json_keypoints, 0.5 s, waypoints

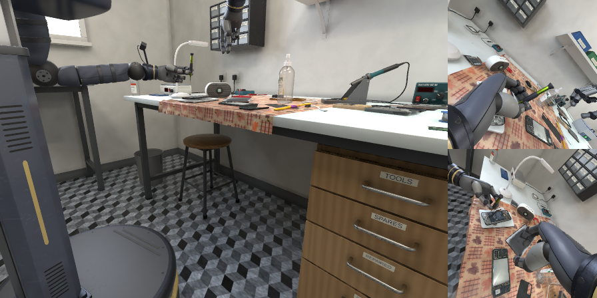R 527 -197 971, 4 3 -100, 73 68 5, 32, tips 15 23 124, 24 70 126, 6 70 125, -10 40 66, -21 39 59. L 533 -3 892, 23 -97 -11, -97 -22 -5, 7, tips 15 -36 124, 24 -59 125, 7 -58 125, -10 -43 56, -22 -41 51. Base. Camera -283 -670 856, 82 49 -29, 52 -86 0
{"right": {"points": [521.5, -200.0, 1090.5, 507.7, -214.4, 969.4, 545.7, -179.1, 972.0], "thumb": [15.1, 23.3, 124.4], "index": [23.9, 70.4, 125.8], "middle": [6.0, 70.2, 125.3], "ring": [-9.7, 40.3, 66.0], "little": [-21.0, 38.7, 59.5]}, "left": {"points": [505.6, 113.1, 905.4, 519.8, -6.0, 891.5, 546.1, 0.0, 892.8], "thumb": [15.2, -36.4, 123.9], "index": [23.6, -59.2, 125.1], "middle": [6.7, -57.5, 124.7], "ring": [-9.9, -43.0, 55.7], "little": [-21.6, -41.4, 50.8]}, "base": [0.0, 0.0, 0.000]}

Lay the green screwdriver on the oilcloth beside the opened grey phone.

{"right": {"points": [519.5, -328.3, 1077.3, 504.8, -349.9, 957.3, 532.9, -305.7, 957.3], "thumb": [15.3, 23.4, 124.4], "index": [23.8, 71.1, 125.8], "middle": [6.0, 70.8, 125.3], "ring": [-9.7, 40.4, 66.2], "little": [-20.8, 38.7, 59.5]}, "left": {"points": [511.3, 53.8, 958.2, 508.8, -43.7, 887.7, 528.4, -44.7, 891.2], "thumb": [16.2, -47.9, 120.1], "index": [22.5, -53.3, 123.3], "middle": [6.3, -53.0, 122.6], "ring": [-10.0, -43.3, 55.5], "little": [-21.3, -41.4, 50.8]}}
